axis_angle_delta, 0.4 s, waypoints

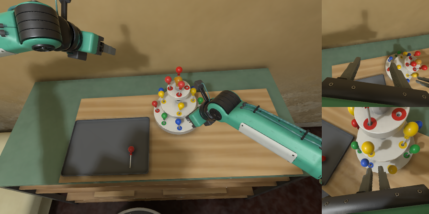R 611 -113 143, 22 45 -86, 85 -52 -5, 14. L 616 188 406, 65 -1 -76, -2 -100 0, 70. Base. Camera 246 -154 763, 51 22 -83, 31 -95 -7

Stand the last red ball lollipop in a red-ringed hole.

right position: -10.7 4.9 -2.0; rotation: -0.68 0.50 -0.53 22.9
left position: 0.1 0.0 0.0; rotation: -0.98 0.15 -0.14 0.1
base: 0.0 0.0 0.0
